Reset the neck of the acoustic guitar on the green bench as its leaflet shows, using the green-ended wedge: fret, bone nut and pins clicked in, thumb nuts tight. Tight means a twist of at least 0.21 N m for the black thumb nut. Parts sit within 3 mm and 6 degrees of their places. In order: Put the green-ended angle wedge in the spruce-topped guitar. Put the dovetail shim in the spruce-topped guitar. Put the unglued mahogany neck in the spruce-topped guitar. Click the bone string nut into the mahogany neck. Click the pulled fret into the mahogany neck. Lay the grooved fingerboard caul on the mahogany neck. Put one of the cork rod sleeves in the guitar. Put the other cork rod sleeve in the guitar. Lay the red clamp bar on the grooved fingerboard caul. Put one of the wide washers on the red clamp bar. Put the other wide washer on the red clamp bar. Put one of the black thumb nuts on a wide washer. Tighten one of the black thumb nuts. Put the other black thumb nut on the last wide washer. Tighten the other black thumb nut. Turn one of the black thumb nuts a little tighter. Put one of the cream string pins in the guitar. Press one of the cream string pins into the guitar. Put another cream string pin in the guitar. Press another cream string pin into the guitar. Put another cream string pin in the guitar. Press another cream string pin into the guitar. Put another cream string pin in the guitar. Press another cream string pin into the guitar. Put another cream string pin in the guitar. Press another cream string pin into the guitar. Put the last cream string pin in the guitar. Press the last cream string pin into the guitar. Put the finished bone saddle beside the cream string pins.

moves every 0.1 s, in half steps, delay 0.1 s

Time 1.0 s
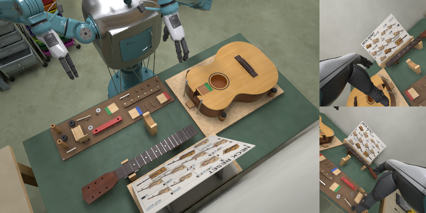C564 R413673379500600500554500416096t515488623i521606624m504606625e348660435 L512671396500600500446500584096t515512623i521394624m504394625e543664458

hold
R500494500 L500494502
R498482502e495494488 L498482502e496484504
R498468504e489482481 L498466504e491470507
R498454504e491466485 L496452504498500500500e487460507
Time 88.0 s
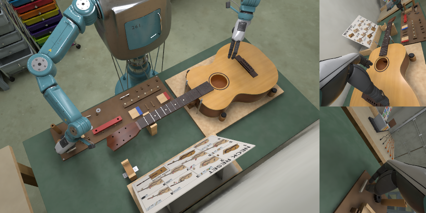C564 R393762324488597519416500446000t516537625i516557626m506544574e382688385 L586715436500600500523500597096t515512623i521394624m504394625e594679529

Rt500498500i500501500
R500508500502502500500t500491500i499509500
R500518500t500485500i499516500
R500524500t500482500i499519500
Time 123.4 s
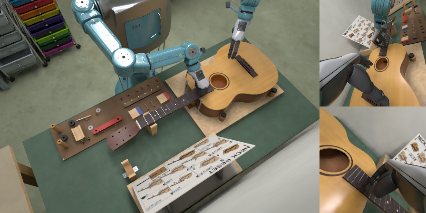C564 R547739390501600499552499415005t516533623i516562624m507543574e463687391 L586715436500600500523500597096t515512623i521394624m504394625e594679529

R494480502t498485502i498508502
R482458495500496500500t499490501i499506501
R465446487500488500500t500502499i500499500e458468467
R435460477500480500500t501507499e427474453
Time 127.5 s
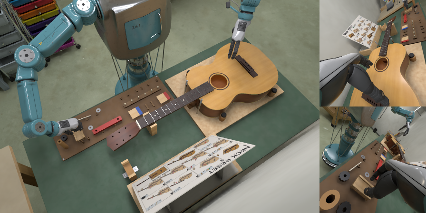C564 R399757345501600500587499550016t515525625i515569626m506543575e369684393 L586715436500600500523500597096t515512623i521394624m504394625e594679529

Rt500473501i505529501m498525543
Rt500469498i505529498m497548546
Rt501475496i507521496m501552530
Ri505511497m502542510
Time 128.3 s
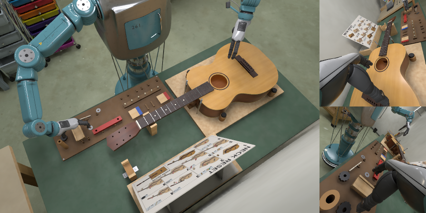C564 R399758345501600500587499550096t515488623i524606624m507606625e369684393 L586715436500600500523500597096t515512623i521394624m504394625e594679529

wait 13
Rt500511502i500492501m500494500
Rt500517502i500486501m500489500
Rt500517501i500486501m500488500
Rt500512500i500488500m500488500
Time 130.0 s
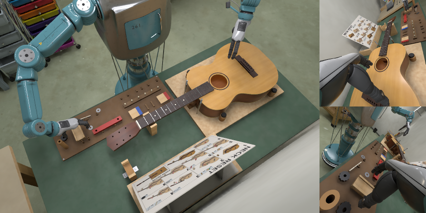C564 R399758345501600500587499550082t515499625i524595626m507599625e369684393 L586715436500600500523500597096t515512623i521394624m504394625e594679529

Rt500509500i500489500m500488500
Ri500496500m500489500
Ri500496500m500495500
Rt500501500i501500500m500500499
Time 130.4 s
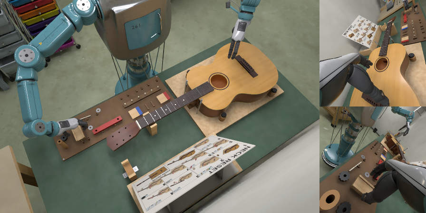C564 R399758345501600500587499550058t515511625i524584626m506585625e369684393 L586715436500600500523500597096t515512623i521394624m504394625e594679529

Rt500505500i500496500m500499500
Rt500501500i500498500m500498500
Rt500504500i499498500m500497500
Rt500498500m500498500
R500506500
R500516500
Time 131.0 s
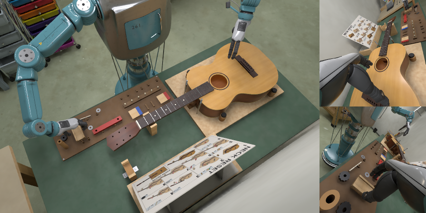C564 R399758345501600500587499550054t515513625i523582626m506583625e369685393 L586715436500600500523500597096t515512623i521394624m504394625e594679529

R500524500500500502500i501500500
R500526500
R500524500
R500524500500498500500
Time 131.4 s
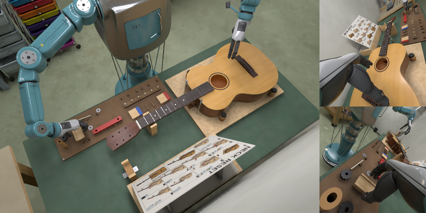C564 R399763345500600500587500550055t515512625i524582626m506582625e371687392 L586715436500600500523500597096t515512623i521394624m504394625e594679529

R500518500
hold
hold
R500500500
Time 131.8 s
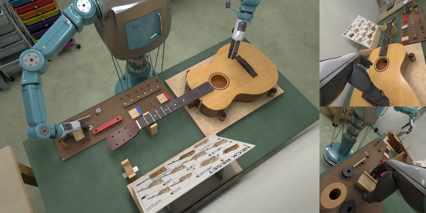C564 R399765345500600500586500550055t515512625i524582626m506582625e372688392 L586715436500600500523500597096t515512623i521394624m504394625e594679529

hold
Rt500504500i500495500m500495500
hold
Rt500505500i500495500m500495500
Rt500504500i500494500m500495500
Rt500504500i500494500m500495500
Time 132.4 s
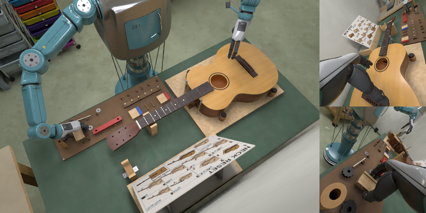C564 R399765345500600500586500550046t515515625i524577626m506577625e372688392 L586715436500600500523500597096t515512623i521394624m504394625e594679529

Rt500504500i500494500m500495500
Rt500500499i500499500m500495500
Rt500503500i499498500m500499500
Rt501509499i499495499m500498499
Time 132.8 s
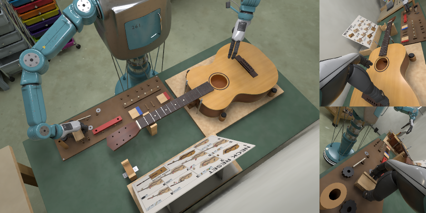C564 R399765345500600500586500550042t515516625i524573626m506572625e372688392 L586715436500600500523500597096t515512623i521394624m504394625e594679529

Rt501516497i499492498m500496498
R500494500t501517497i499491498m500494498
R500480500t501517497i499490498m500492498
R500468500
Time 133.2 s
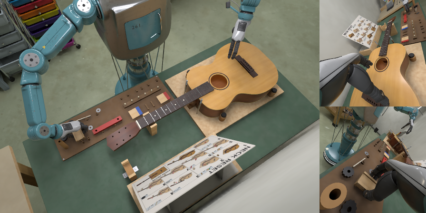C564 R399765345500600500586500550039t515518624i524572626m507573625e371687392 L586715436500600500523500597096t515512623i521394624m504394625e594679529

R500464500
R500470500
hold
hold
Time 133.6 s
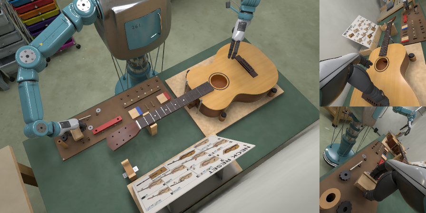C564 R399758345500600500586500550039t515518624i524572625m507572625e369685393 L586715436500600500523500597096t515512623i521394624m504394625e594679529

hold
R518486505
R537474511
R561466518
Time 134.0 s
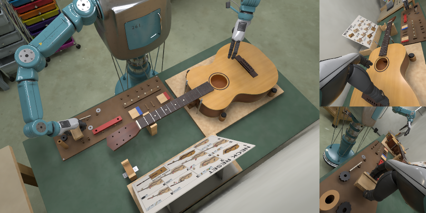C564 R401756345500600500586500550039t515518624i524572625m507572625e368684394 L586715436500600500523500597096t515512623i521394624m504394625e594679529

R580466524
R594464529e500484496
R598464529
R598462529
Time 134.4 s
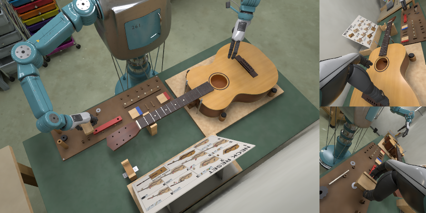C564 R416750350499600500586501550039t515518624i524572625m507572625e368681394 L586715436500600500523500597096t515512623i521394624m504394625e594679529

R596464529
R598464529500500500500
R598464529
R598464529
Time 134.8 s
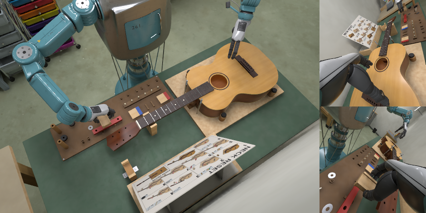C564 R440741356499600500586501550039t515518624i524572625m507572625e373680390 L586715436500600500523500597096t515512623i521394624m504394625e594679529

R596464531e546490469
R598466529
R600468529
R600476529500498500500
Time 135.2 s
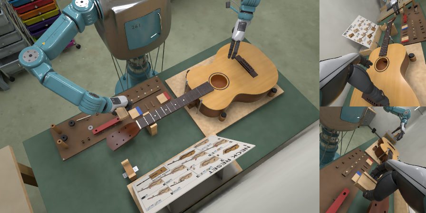C564 R461734363499600500586501550039t515518624i524572625m507572625e384679383 L586715436500600500523500597096t515512623i521394624m504394625e594679529

R600480531
R602480531e572490473
R602480531e578486476
R602480529
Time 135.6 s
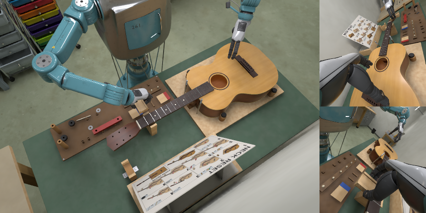C564 R482729369498600500586502551039t515518624i524572625m507572625e400677377 L586715436500600500523499597096t515512623i521394624m504394625e594679529

R600482529
R600480529
R602480531500500500500e594486497
R602480531e596484503
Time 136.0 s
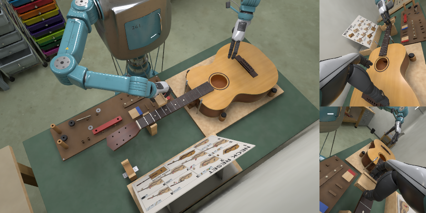C564 R504725375498600500586502551039t515518624i524572625m507572625e419675375 L586715436500600500523500597096t515512623i521394624m504394625e594679529

R602482531e595488511
R602486529e599492517
R598496529e599496523
R586524526
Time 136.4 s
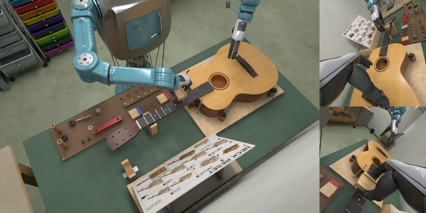C564 R526722382497600500586502551039t515518624i524572625m507572625e440674378 L586715436500600500523499597096t515512623i521394624m504394625e594679529

R571550521
R545556513
R525546508
R512526503
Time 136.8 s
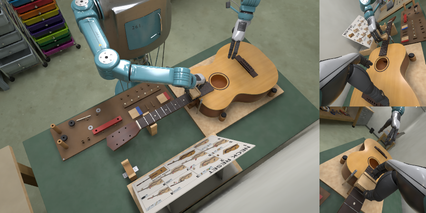C564 R539731386497600500586502551039t515518624i524572625m507572625e452679383 L586715436500600500523500597096t515512623i521394624m504394625e594679529

hold
hold
hold
hold
hold
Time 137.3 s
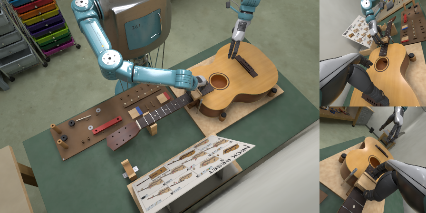C564 R540733386498600500586502551039t515518624i524572625m507572625e452680383 L586715436500600500523500597096t515512623i521394624m504394625e594679529

hold
R498508500
R498516500500500498500
R500518502
R500516502
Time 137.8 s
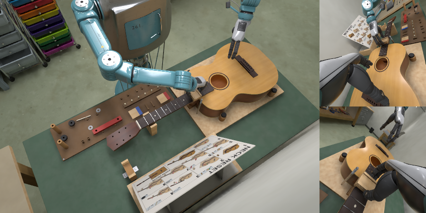C564 R540736386499600500586501551039t515518624i524572625m507572625e451682383 L586715436500600500523500597096t515512623i521394624m504394625e594679529

R500514502
R500512500
R500508498t502517497m499492498
hold
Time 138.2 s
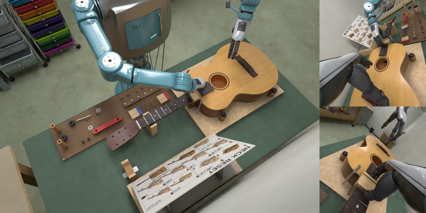C564 R540738386499600500586501551039t515518624i524572625m507572625e452683383 L586715436500600500523500597096t515512623i521394624m504394625e594679529

R500500500
hold
Rt502513498i500493499m500495499
Rt500504500i500498500m500498500
R500498500t500499500i500501500m500501500
Rt500499500m500501500
R500498500t500499500i500502500m500502500
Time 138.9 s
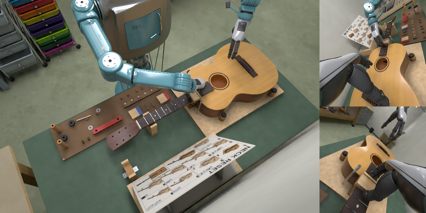C564 R540738386499600500586501551042t515516625i524573626m506573625e452683383 L586715436500600500523500597096t515512623i521394624m504394625e594679529

R500490500t500498500i500502500m500502500
R498480500t500495500i500507500m500506500
R492468497t500495500i500507500m500507500e490476493
R480464493500502500500t500505500i500495500m500496500
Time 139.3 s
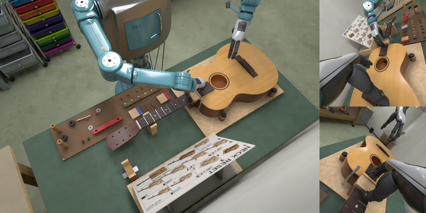C564 R539735386499600500586501551049t515513625i524577626m506577625e451681382 L586715436500600500523500597096t515512623i521394624m504394625e594679529

R447474480500508500500t500511500i500494500m500495500
R414490466500512500500t500513500i500492500m500489500
R397502458500514500500t500509499i499496499m500496499e386492470
R393504458502516500500t500501500i500496500m500498500e387492478
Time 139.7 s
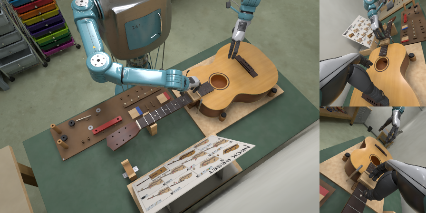C564 R526731381499600499589501546034t515523625i524572626m506571626e433678376 L586715436500600500523500597096t515512623i521394624m504394625e594679529

R395506460502516500500t500503499i500497499m500498499e391496486
R395508460502514500500t501511498i499493499m500494499e390500496
R393508458500514502500t500502500i500499500m500499500
R393508458500516502500t500508498i499496499m500497499
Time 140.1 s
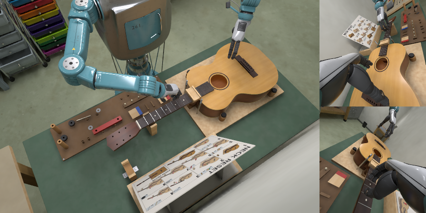C564 R504732372500600500594500535022t516529623i523566625m506567624e410677375 L586715436500600500523500597096t515512623i521394624m504394625e594679529

R395508460500516500500t499495501i501502501m500502501
R395508460502514500500
R395508460502514502500e414498528
R395508458500516502500i500501500e419494532
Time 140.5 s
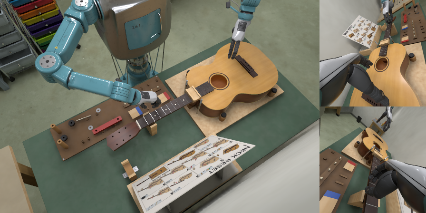C564 R481734364500600500597500524025t515527624i524567626m506568625e389678380 L586715436500600500523500597096t515512623i521394624m504394625e594679529

R395506458500516500500e423496537
R393508460500514500500
R393508458500514502500
R395508458500516502500
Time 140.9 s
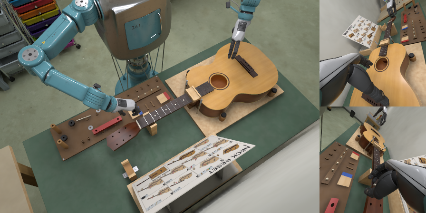C564 R458735355500600500599500513027t515526624i524568625m506568625e374678389 L586715436500600500523500597096t515512623i521394624m504394625e594679529

R395508458502516500500
R395508460500516500500
R395510458500516502500
R395510458500516502500
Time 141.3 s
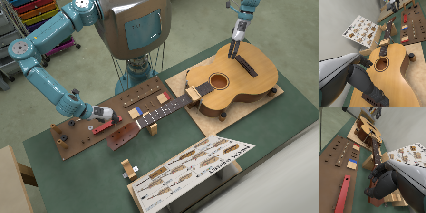C564 R438737348500600500600500503027t515526624i524568625m506568625e366678395 L586715436500600500523500597096t515512623i521394624m504394625e594679529

R395510458500514500500
R395510460500514500500
R395510460500516502500
R395508458500516502500
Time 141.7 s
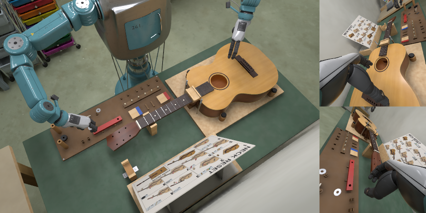C564 R413739338500600500600500490027t515526624i524568625m506568625e361678401 L586715436500600500523500597096t515512623i521394624m504394625e594679529

R397508460500516500500
R404510463500514500500
R424508470500510502500
R445504478498508502500
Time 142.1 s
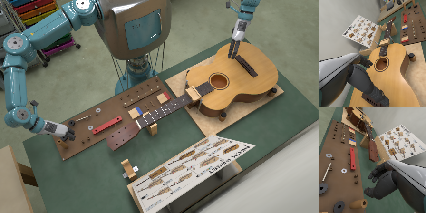C564 R391741330501600501598500480027t515526624i524568625m506568625e362679400 L586715436500600500523500597096t515512623i521394624m504394625e594679529

R471502488
hold
hold
hold
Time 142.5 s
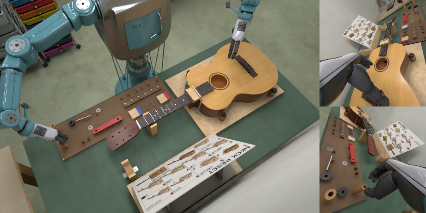C564 R386741328500600500597500477027t515526624i524568625m506568625e362679399 L586715436500600500523500597096t515512623i521394624m504394625e594679529

R496516500
R494532500502502500500
R494538500
R498532500t500503500i500497500m500497500
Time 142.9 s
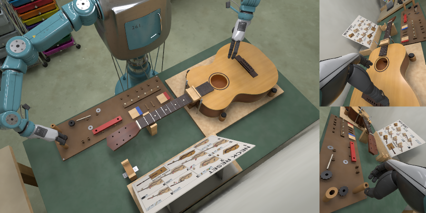C564 R385745328500600501597500476027t515526624i524568625m506568625e364680398 L586715436500600500523500597096t515512623i521394624m504394625e594679529

R500520500t500505500i500495500m500495500
R500510500i500495500m500495500
Rt500505500i500495500m500495500
Rt500504500i500495500m500495500
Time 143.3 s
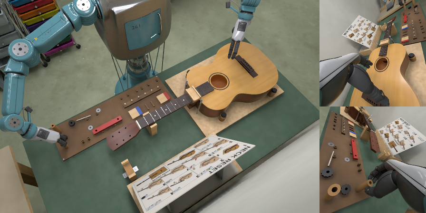C564 R385749328500600501597500476018t515530624i524563625m506564625e364681397 L586715436500600500523500597096t515512623i521394624m504394625e594679529

Rt500504500i500495500m500495500
Rt500499500i500500499m500495500
Rt501504499i499498499m500499499
Rt501509497i499496498m500498498
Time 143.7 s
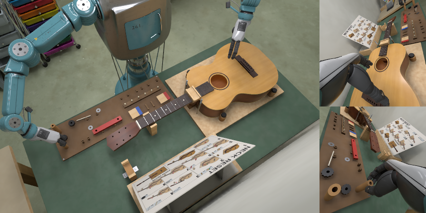C564 R385749328500600501597500476015t515530625i524561625m506559626e364681398 L586715436500600500523500597096t515512623i521394624m504394625e594679529

R500492500t501513496i499495499m500498498
R500480500t501509498
R500468500
R500460500
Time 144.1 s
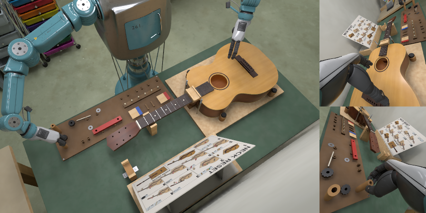C564 R385747328500600501597500476013t515533624i524562626m506560625e364681398 L586715436500600500523500597096t515512623i521394624m504394625e594679529

R500462500
R500472500
R500484500
hold
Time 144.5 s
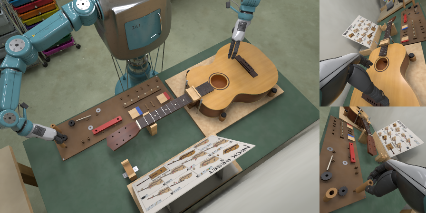C564 R385740328500600500597500476013t515532624i524561626m506560625e362679399 L586715436500600500523500597096t515512623i521394624m504394625e594679529

hold
hold
R522492506500498500500
R545482511
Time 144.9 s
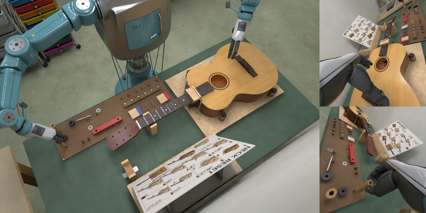C564 R387739329500600501597500477013t515532624i524561626m506560625e362678400 L586715436500600500523500597096t515512623i521394624m504394625e594679529

R571470519500496500500
R586464524500496500500
R594460527502496500500
R598458527502494498500t500510497i499494498m500496499
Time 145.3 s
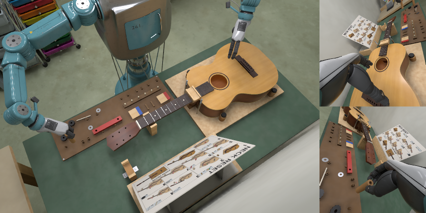C564 R404732333499600501598501479013t515533624i524561626m506560625e360677402 L586715436500600500523500597096t515512623i521394624m504394625e594679529

R600460527500494498500t500511497i499493498
R598460527500494498500t501511496m500496498
R598458527502494498500
R598460529
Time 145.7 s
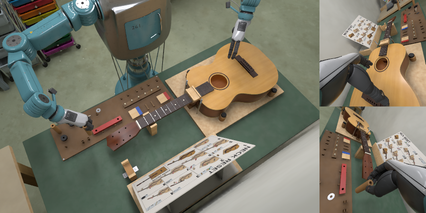C564 R425723339500600502599501484012t515533624i524561626m507560625e363676399 L586715436500600500523500597096t515512623i521394624m504394625e594679529

R600466529502496500500t501507498i499495498m499497499e530490468
R602470527500494500500e539492465
R604476528500494498500e543494463
R604484530502494498500i499495499e547500463
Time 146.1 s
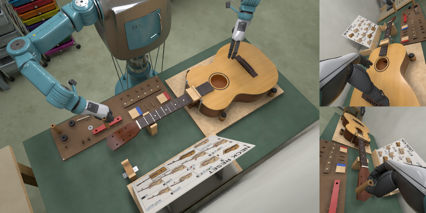C564 R447716345499600502599501487013t515533624i524561625m506560625e370675391 L586715436500600500523500597096t515512623i521394624m504394625e594679529

R604484530502494500500e557498460
R606486530500494500500e563500460
R606486530500494498500e567494463
R604488530502494498500
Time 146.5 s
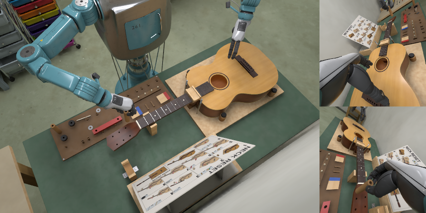C564 R469713351499600503600501492013t515533624i524561626m506560625e383675383 L586715436500600500523500597096t515512623i521394624m504394625e594679529

R604486530500494500500
R604486530500494500500
R604486530500496498500
R604488530500496498500e586486482
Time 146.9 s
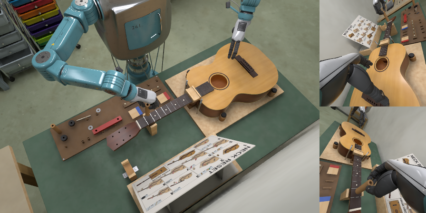C564 R492710357499600504600501496013t515533624i524561626m506560625e401673377 L586715436500600500523500597096t515512623i521394624m504394625e594679529

R604486530500494498500
R606486530500494500500
R606486530502494500500t501509498i499494498
R604486530500494498500t502510498i498493498m500496499
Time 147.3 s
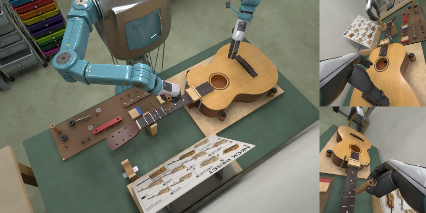C564 R514708363499600505600501500013t515533624i524561626m506560625e422671375 L586715436500600500523500597096t515512623i521394624m504394625e594679529

R604486530500494498500t502511497e603486516
R604486528e607482524
R602488527500496500500e606486534
R594492527500494500500t501511497m500496498
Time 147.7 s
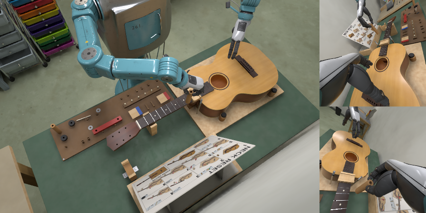C564 R534705368499600506600501503012t515533624i524561626m506560625e439668378 L586715436500600500523499597096t515512623i521394624m504394625e594679529

R571502519
R543512511498498498500 L500500500
R518510503
R504504500
